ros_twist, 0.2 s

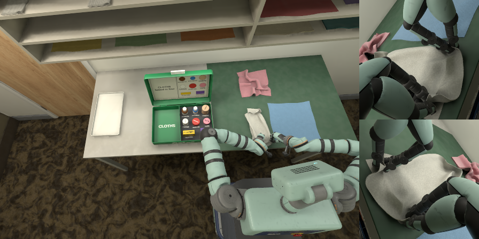R 427 -150 14, 0 6 -100, 88 47 2, 0, tips 13 33 105, 18 40 105, 6 42 105. L 426 -62 13, 0 -6 -100, -88 47 -2, 0, tips 14 -25 104, 18 -37 104, 4 -35 103. Base. Camera 94 363 1209, 40 5 -92, -3 -100 -7

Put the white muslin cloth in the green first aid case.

right_twist: {linear: {x: -0.001, y: -0.005, z: 0.034}, angular: {x: 0.00, y: 0.00, z: 0.00}}
right_gripper: {position: 0.000}
right_thumb: {thumb_x: 0.000, thumb_y: 0.000, thumb_z: 0.000}
right_index: {index_x: 0.000, index_y: 0.000, index_z: 0.000}
right_middle: {middle_x: 0.000, middle_y: 0.000, middle_z: 0.000}
left_twist: {linear: {x: 0.000, y: 0.005, z: 0.033}, angular: {x: 0.00, y: 0.00, z: 0.00}}
left_gripper: {position: 0.000}
left_thumb: {thumb_x: 0.000, thumb_y: 0.000, thumb_z: 0.000}
left_index: {index_x: 0.000, index_y: 0.000, index_z: 0.000}
left_middle: {middle_x: 0.000, middle_y: 0.000, middle_z: 0.000}
cmd_vel: {linear: {x: 0.000, y: 0.000}, angular: {z: 0.00}}
